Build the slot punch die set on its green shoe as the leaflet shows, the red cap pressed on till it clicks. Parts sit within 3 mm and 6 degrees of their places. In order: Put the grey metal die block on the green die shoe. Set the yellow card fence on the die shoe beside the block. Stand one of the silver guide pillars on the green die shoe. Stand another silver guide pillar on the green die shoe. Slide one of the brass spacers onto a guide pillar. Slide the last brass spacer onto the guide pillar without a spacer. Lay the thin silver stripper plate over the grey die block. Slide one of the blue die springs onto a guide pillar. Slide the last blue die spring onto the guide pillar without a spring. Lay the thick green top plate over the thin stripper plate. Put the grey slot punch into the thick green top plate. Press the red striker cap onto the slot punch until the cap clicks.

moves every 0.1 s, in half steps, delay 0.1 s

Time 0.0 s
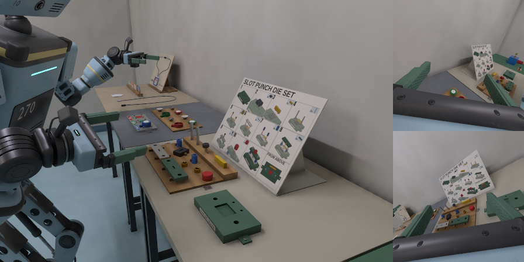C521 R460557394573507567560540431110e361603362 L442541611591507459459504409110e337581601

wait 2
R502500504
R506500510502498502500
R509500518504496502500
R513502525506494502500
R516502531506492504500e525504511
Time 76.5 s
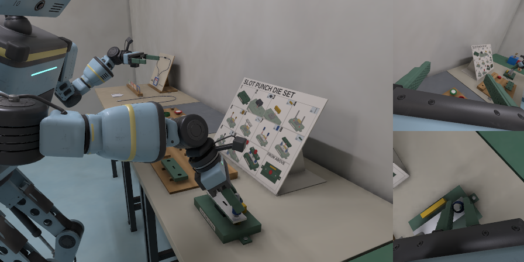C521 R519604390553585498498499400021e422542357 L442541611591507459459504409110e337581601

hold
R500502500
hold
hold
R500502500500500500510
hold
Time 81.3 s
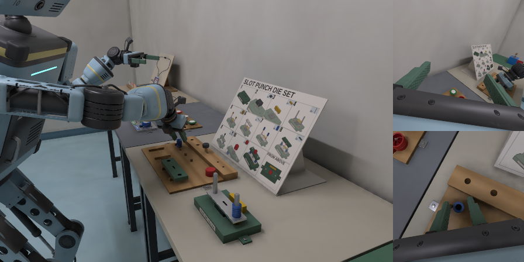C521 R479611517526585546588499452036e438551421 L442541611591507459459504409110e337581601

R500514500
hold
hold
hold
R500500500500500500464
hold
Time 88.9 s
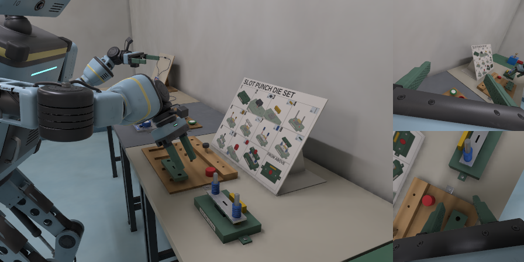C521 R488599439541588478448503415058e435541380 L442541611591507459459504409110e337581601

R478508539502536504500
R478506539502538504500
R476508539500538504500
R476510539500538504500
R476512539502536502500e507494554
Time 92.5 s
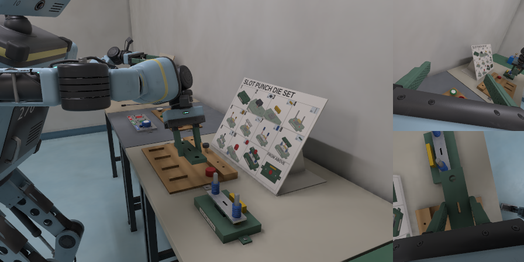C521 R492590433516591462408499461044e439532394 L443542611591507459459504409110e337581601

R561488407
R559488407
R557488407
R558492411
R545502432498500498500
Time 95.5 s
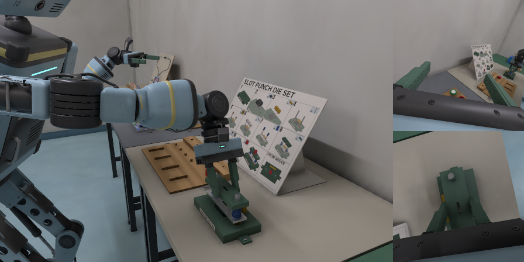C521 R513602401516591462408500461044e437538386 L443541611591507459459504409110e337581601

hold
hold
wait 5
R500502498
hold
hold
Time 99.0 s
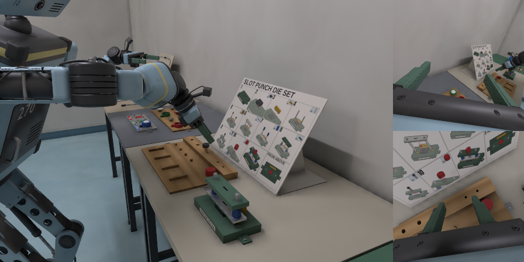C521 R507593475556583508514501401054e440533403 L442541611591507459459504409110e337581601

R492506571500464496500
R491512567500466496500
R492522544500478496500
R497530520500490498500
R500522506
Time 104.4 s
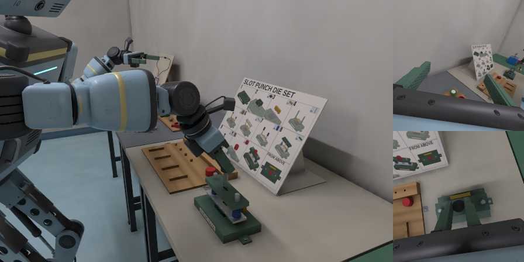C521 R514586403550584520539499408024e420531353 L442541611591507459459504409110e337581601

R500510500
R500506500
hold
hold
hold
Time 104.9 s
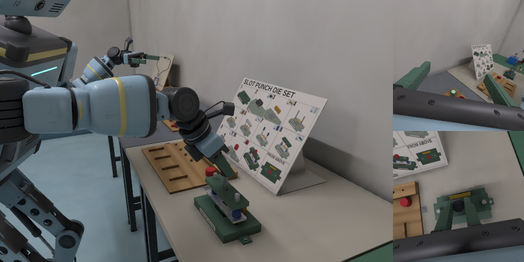C521 R514588403551584521539499408024e420532353 L442541611591507459459504409110e337581601

R498510500
R498520500498502502500
R500530500
R500534500
R500532498
R500524498
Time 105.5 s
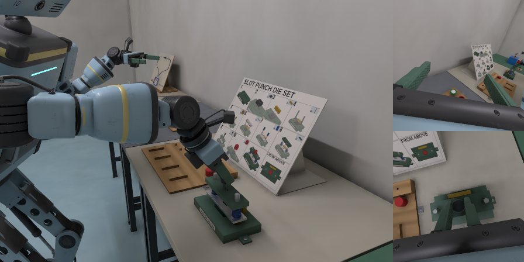C521 R513594403550584519538499408024e420535354 L442541611591507459459504409110e337581601

R500518500
R500510500
R500504500
hold
hold
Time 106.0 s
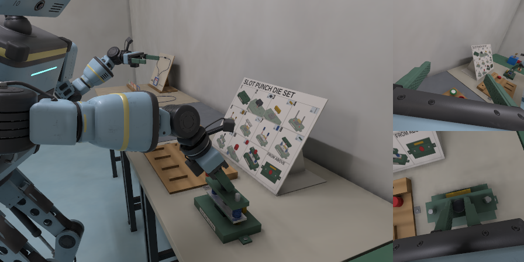C521 R514597403550584520538499408024e420536354 L442541611591507459459504409110e337581601

R500504500
hold
hold
hold
R498504500500498500510
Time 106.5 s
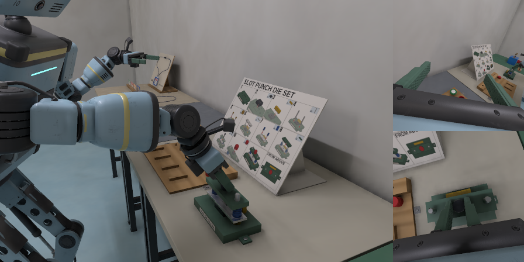C521 R514597403550584520538499407024e421536354 L442541611591507459459504409110e337581601

hold
hold
hold
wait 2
R500480502500500502513
R498456506
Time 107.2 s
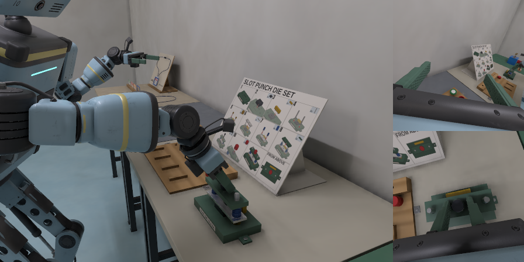C521 R513597403550584520539499408033e420536354 L442541611591507459459504409110e337581601

R499446528e506470508
R495464554
R492494583
R489524599500502500500
R487534605
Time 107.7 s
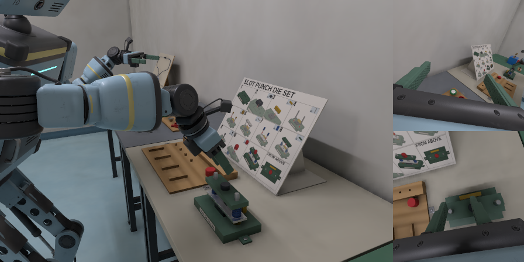C521 R512589414550584520539499408046e423532358 L442541611591507459459504409110e337581601

R487536607e537508558
R487536607500502500500
R487534607
R487536601
R489538591
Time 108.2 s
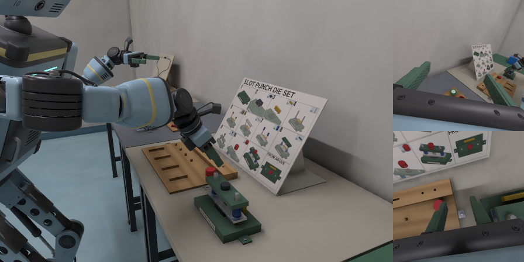C521 R509599443550584519537499407046e433535374 L442541611591507459459504409110e337581601

R493540558
R497538526500500500500
R500524504
R498510500
hold
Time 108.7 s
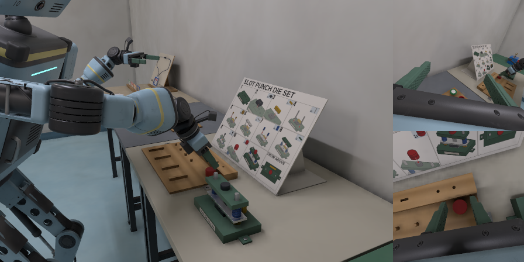C521 R507608456550584519537499407046e437541385 L443541611591507459459504409110e337581601

R500500500
R500502500
R500514502500500502500
R500528502e503508510
R500532500
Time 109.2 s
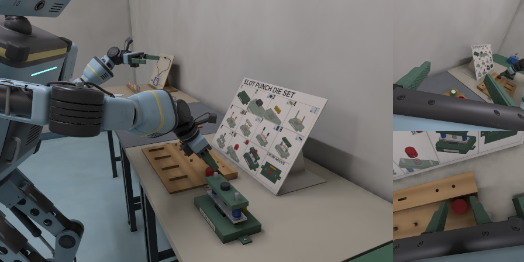C521 R507610456550585519537499407046e437542385 L442541611591507459459504409110e337581601

R500528500
R500518500
hold
hold
hold
R500500500500500500460
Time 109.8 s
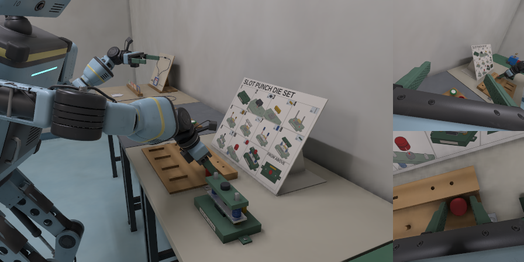C521 R507615456550585519537499407046e437545387 L442541611591507459459504409110e337581601

R500500500500500500460
R500500500500500500460
hold
R500486500
R500464500
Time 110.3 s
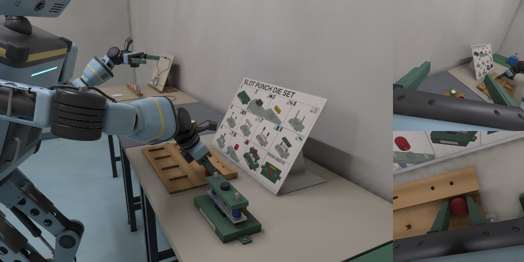C521 R507615456549585519537499407033e437545387 L442541611591507459459504409110e337581601

R500444498
R500436496
R503434480500504500500
R506438452500508500500e490460464
R510448421500512500500
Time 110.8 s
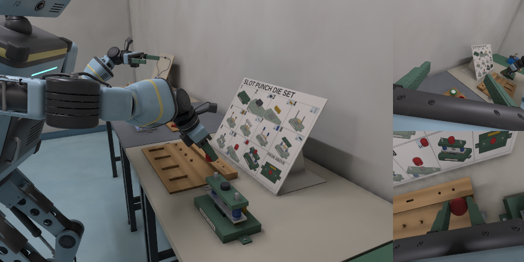C521 R508600453550585518535499406033e436538383 L442541611591506459459504409110e337581601

R513460403500514500500
R515470395500516502500
R514470391500518502500
R514470391500518500500e469484445
R514470391498516500500e469482451
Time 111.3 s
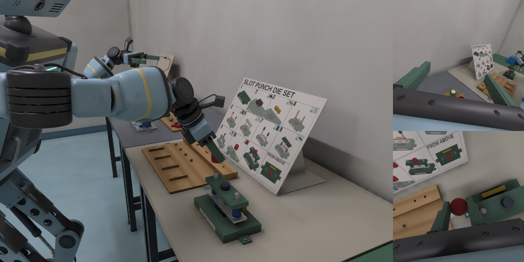C521 R511589426552585511521500402033e430532368 L442541611591507459459504409110e337581601

R513482397498516500500e470486457
R513498405500514500500
R508518429500510500500
R504534466500506500500
R502530492
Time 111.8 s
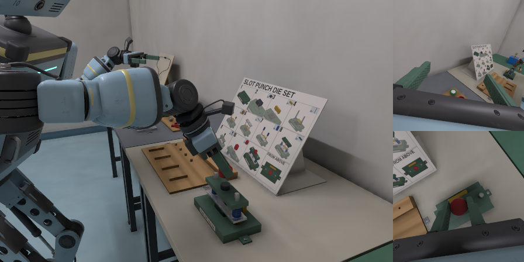C521 R514589402552585504509499400033e423530357 L442541611591507459459504409110e337581601

R500516502
hold
hold
hold
R500504502
R500510504
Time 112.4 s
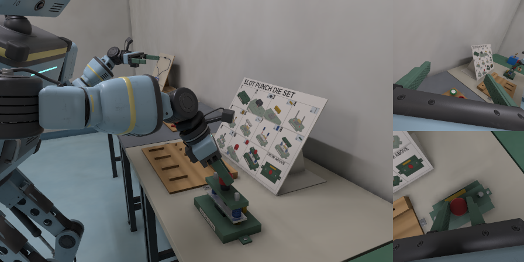C521 R514592402553585504509499400033e423532357 L442541611591507459459504409110e337581601

R500516504
R500516502
R500516498
R500514498
R500510498
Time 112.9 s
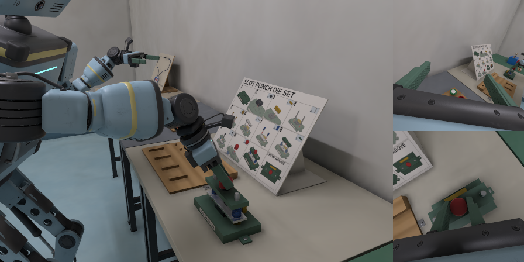C521 R514595403553585504509499400033e423534358 L442541611591507459459504409110e337581601

hold
hold
R500508498
R500512498
R500518498
R500524498
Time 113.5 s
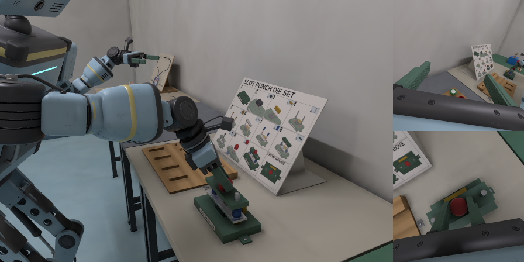C521 R514596403553584504509499400033e423534357 L442541611591506459459504409110e337581601

R500528498
R500532498
R500532498
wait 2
R500522496498500504500
R500514496
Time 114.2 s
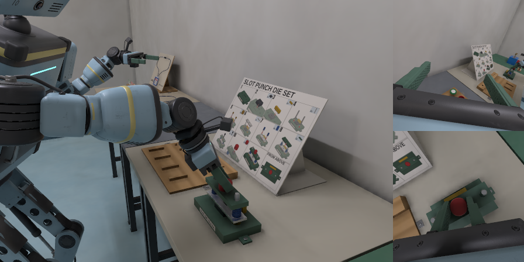C521 R514597403554584504509499400033e423535357 L442541611591506459459504409110e337581601

R500504496
R498494496
R498486496
R500478498
hold
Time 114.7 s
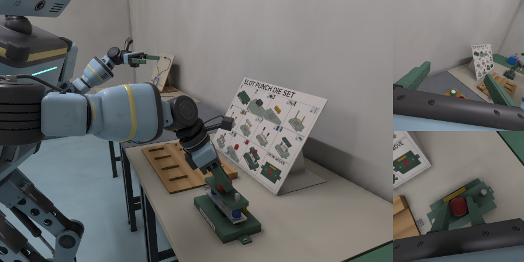C521 R514596402553585504509499400033e423534357 L443541611591507459459504409110e337581601

hold
R500500498
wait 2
R500506498
R500512498
R500516498
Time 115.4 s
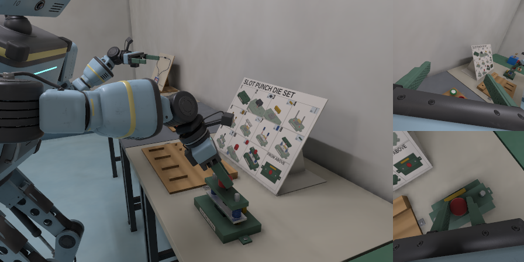C521 R514594402553585504509499400033e423533357 L442541611591506459459504409110e337581601

R500514500
R500508500
hold
hold
R500502498500500500511
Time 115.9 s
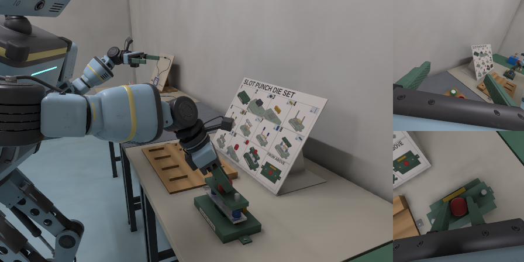C521 R514596402553585504509499400033e423535357 L442541611591507459459504409110e337581601

hold
hold
R500500502
hold
hold
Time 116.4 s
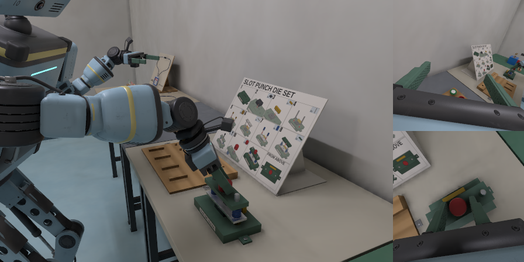C521 R514597402553585504509499400044e423535357 L442541611591507459459504409110e337581601

hold
R492482500e496484494
R484464499
R480446497
R476438497
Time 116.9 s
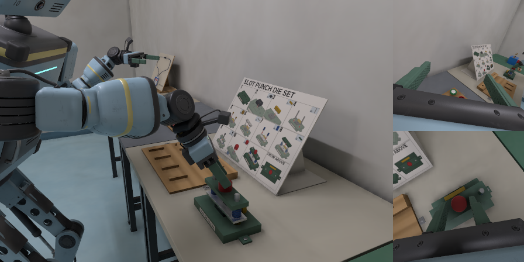C521 R512592402553585504509499400044e422532356 L442541611591507459459504409110e337581601

R474428499
R474424497
R474424499
R474428499e485468489
R480444499e488470493
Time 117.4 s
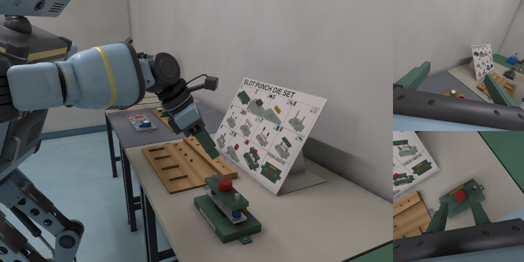C521 R505572402553585504509499400044e417525351 L442541611591507459459504409110e337581601

R488462499
R496480498
R498500500
hold
hold
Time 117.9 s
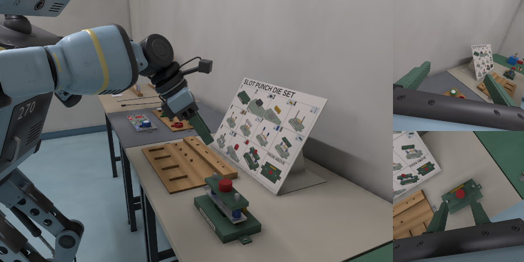C521 R502565401553585504508499400044e414521349 L443542611591507459459504409110e337581601

R500500500
hold
hold
hold
hold
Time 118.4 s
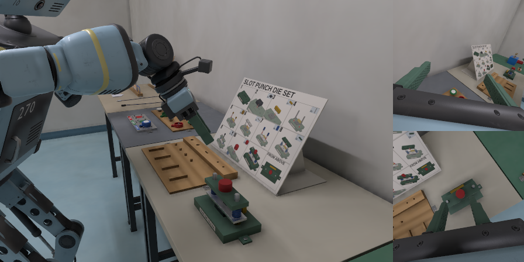C521 R502565401553585504508499400044e415521349 L442541611591507459459504409110e337581601

done
